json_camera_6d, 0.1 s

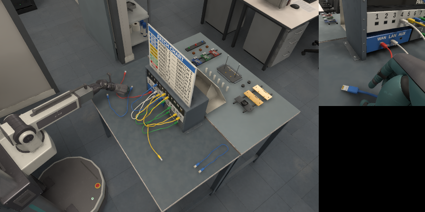R -256 -134 1765, 14 5 99, 97 19 -14, 10, tips 15 27 122, 15 68 123, 7 37 87, -8 31 78, -18 33 70. Base. Camera 1400, 0 -59 -80
{"arm": {"position": [-0.256, -0.134, 1.765], "rotation": [0.197, -0.980, 0.017, 0.971, 0.192, -0.144], "gripper": 0.010, "thumb": [0.015, 0.027, 0.122], "index": [0.015, 0.068, 0.123], "middle": [0.007, 0.037, 0.087], "ring": [-0.008, 0.031, 0.078], "little": [-0.018, 0.033, 0.070]}, "base": [0.000, 0.000, 0.000]}

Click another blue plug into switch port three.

{"arm": {"position": [-0.250, -0.136, 1.774], "rotation": [0.201, -0.979, 0.036, 0.971, 0.194, -0.141], "gripper": 0.010, "thumb": [0.015, 0.027, 0.122], "index": [0.015, 0.068, 0.123], "middle": [0.007, 0.037, 0.087], "ring": [-0.008, 0.031, 0.078], "little": [-0.018, 0.033, 0.071]}, "base": [0.000, 0.000, 0.000]}
